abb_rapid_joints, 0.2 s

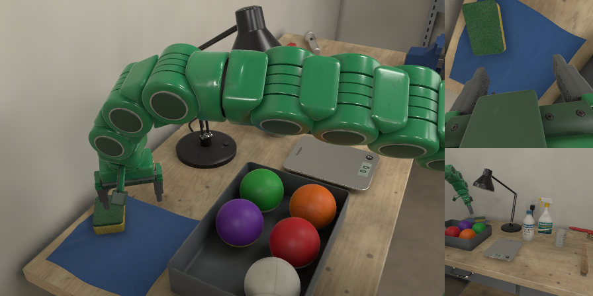R joints 25 13 -27 10 25 27 65, 775 120 117, 18 -21 -96, -76 -65 0, 94. Camera 302 620 703, 38 -72 -58, -89 -46 -1
MoveAbsJ [24.9,12.9,-26.9,9.6,24.6,27.1,65.3], vmax, fine, tool0;
g_MoveTo 94.0;

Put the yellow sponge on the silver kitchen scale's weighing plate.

MoveAbsJ [24.1,15.4,-25.5,7.2,17.5,28.5,70.4], vmax, fine, tool0;
